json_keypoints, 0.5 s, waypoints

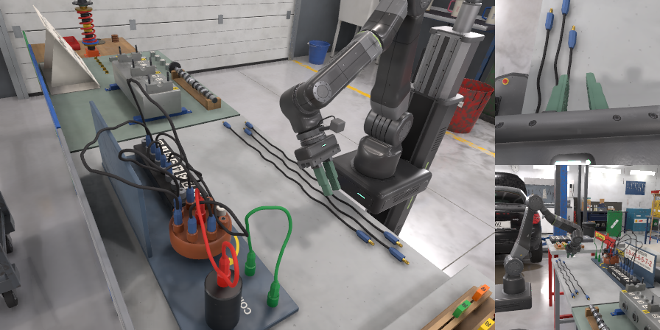R 478 161 93, -11 60 -79, 98 19 1, 23. Base. Camera 1021 575 590, -47 -68 -57, -84 53 6
{"arm": {"points": [491.8, 88.8, 188.4, 456.8, 156.5, 93.3, 499.4, 165.0, 93.5]}, "base": [0.0, 0.0, 0.000]}

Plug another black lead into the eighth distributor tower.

{"arm": {"points": [455.3, 106.5, 148.3, 431.0, 197.4, 70.7, 474.4, 198.7, 70.8]}, "base": [0.0, -0.1, 0.000]}
